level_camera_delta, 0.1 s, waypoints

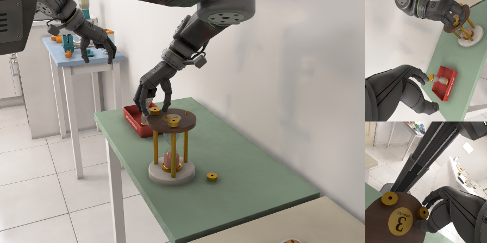R -64 358 834, 0 100 0, -94 0 -35, 35, tips 13 15 104, 20 63 106, 6 63 105, -8 34 56, -18 33 50. L -238 288 1030, -3 95 31, -100 0 -9, 50, tips 13 -7 105, 20 -71 106, 5 -70 105, -8 -34 56, -18 -32 50. Base. Camera 533, 0 42 91, 100 -1 0

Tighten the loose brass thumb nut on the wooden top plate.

R500501501500501500501t500500500i500500500m500500500r500500500l500500500 L500500501500500500501t500500500i500501500m500501500r500500500l500500500 B501500500
